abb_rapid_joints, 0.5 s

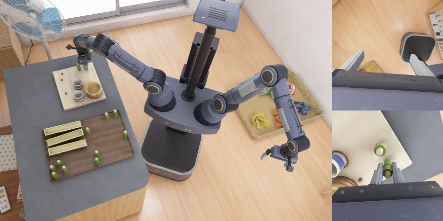R joints 84 36 -32 80 32 53 -43, -58 -687 65, 0 0 -100, -99 -16 0, 21. L joints 40 2 0 95 -16 71 -36, 306 497 275, 0 0 -100, 0 -100 0, 110. Torso joints 535. Camera 938 -37 1509, -51 -4 -86, -27 95 12
T_ROB_R: MoveAbsJ [84.2,35.8,-32.4,79.7,31.6,52.9,-43.4], vmax, fine, tool0;
T_ROB_R: g_MoveTo 20.9;
T_ROB_L: MoveAbsJ [40.3,1.8,0.3,95.0,-16.2,70.8,-36.2], vmax, fine, tool0;
T_ROB_L: g_MoveTo 110.0;
Set_torso [535.4];

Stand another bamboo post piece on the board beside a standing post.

T_ROB_R: MoveAbsJ [84.5,36.6,-32.0,79.6,32.1,52.1,-43.7], vmax, fine, tool0;
T_ROB_R: g_MoveTo 0.0;
